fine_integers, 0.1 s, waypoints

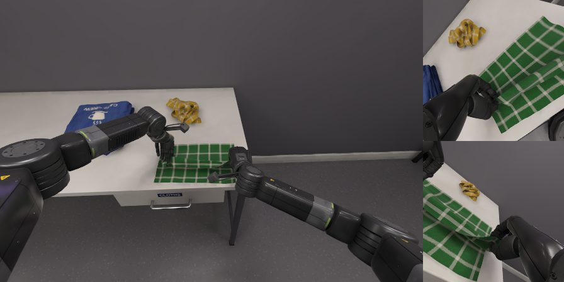R 550 -112 885, 41 0 -91, 91 -1 41, 0, tips 15 44 122, 21 55 125, 4 55 124, -13 51 122, -28 53 109. L 587 142 884, -34 4 -94, -93 10 34, 0, tips 16 -44 122, 21 -57 125, 4 -54 124, -13 -51 121, -28 -54 109. Base. Head -3 45. Camera 75 -4 1484, 71 -4 -71, -5 -100 0
55036,-11188,88544,19964,19851,4245,0,1495,4435,12181,2117,5532,12537,359,5474,12374,-1261,5127,12205,-2760,5282,10915,58720,14165,88374,19232,-21493,-3841,0,1590,-4394,12176,2141,-5655,12486,379,-5398,12363,-1283,-5139,12112,-2799,-5372,10935,0,0,0,-513,7805

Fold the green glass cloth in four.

53501,-11151,88224,19964,19849,4243,0,1627,5389,11791,1998,4753,12168,381,5308,12292,-1262,5122,12207,-2753,5279,10916,57384,14295,88360,18929,-21177,-4335,0,1631,-5104,11899,2066,-4859,12185,384,-5347,12339,-1284,-5133,12114,-2792,-5369,10936,81,5,0,-494,7878
